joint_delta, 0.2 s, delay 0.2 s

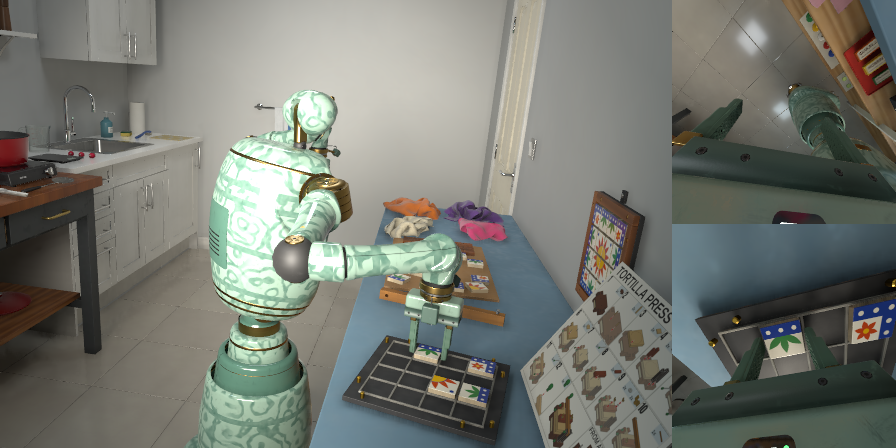R joints 116 134 -98 115 -138 118 -100, 166 -607 31, 0 0 -100, 66 -75 0, 56. L joints 118 86 -81 138 160 -134 105, 320 340 166, 0 0 -100, 0 -100 0, 110. Torso joints 249. Base. Camera -489 -1419 569, 44 86 -26, 90 -44 7

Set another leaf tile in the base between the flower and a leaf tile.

R486493532505506524494510 L501500500500501499501500 B500500500
